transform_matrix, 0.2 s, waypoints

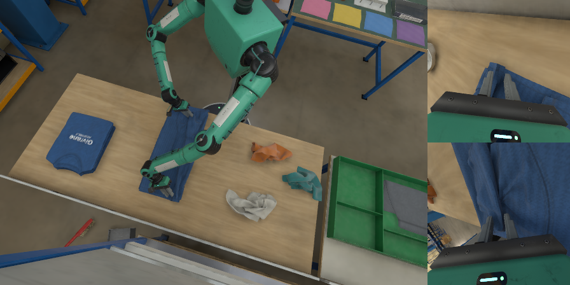R 337 29 846, -41 42 -81, 57 -57 -59, 24. L 666 434 841, -16 67 -73, 77 -38 -52, 24. Base. Camera 621 676 2123, -24 -29 -93, -87 48 8
right matrix: 0.711 0.569 -0.413 0.337 0.703 -0.575 0.418 0.029 0.001 -0.588 -0.809 0.846; gripper: 0.024
left matrix: 0.619 0.769 -0.158 0.666 0.639 -0.377 0.670 0.434 0.456 -0.516 -0.725 0.841; gripper: 0.024
base: 0.000 0.000 0.000

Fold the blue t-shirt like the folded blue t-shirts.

right matrix: 0.711 0.569 -0.414 0.349 0.704 -0.575 0.418 0.017 0.000 -0.588 -0.809 0.869
left matrix: 0.621 0.770 -0.147 0.670 0.634 -0.384 0.671 0.416 0.460 -0.510 -0.727 0.862
